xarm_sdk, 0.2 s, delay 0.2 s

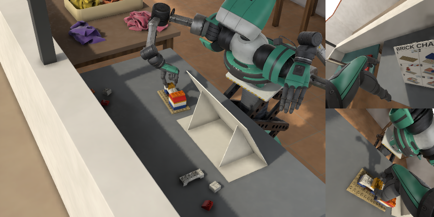R 423 -185 76, 6 16 -99, -96 28 -1, 14, tips 14 28 124, 15 68 125, 7 45 62, -10 43 56, -22 42 51. L 390 423 337, 0 0 -100, -91 -42 0, 96, tips 15 12 123, 21 -106 124, 4 -106 125, -13 -107 122, -28 -104 102. Base. Camera 1432 1006 1189, -49 -60 -63, -78 63 0
right.set_servo_cartesian([422.5, -184.8, 75.8, -179.3, 9.7, -106.3])
right.set_gripper_position(121)
right.move_thumb(14.0, 27.9, 123.9)
right.move_index(14.6, 68.3, 125.1)
right.move_middle(6.8, 44.7, 62.5)
right.move_ring(-9.9, 43.1, 56.2)
right.move_little(-21.8, 41.9, 50.7)
left.set_servo_cartesian([390.1, 422.8, 337.3, -180.0, 0.1, -65.1])
left.set_gripper_position(850)
left.move_thumb(15.1, 12.0, 123.1)
left.move_index(21.1, -105.7, 124.2)
left.move_middle(4.0, -106.2, 125.3)
left.move_ring(-12.5, -106.9, 121.5)
left.move_little(-28.1, -104.4, 102.2)
base.move(0.0, 0.0, 0.0)

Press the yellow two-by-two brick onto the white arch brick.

right.set_servo_cartesian([422.1, -182.3, 68.6, -179.1, 9.7, -106.2])
right.set_gripper_position(0)
right.move_thumb(15.9, 50.3, 116.4)
right.move_index(18.3, 45.0, 117.6)
right.move_middle(6.7, 44.7, 62.4)
right.move_ring(-10.1, 42.6, 55.9)
right.move_little(-21.3, 41.6, 51.1)
base.move(0.0, -0.2, 0.0)
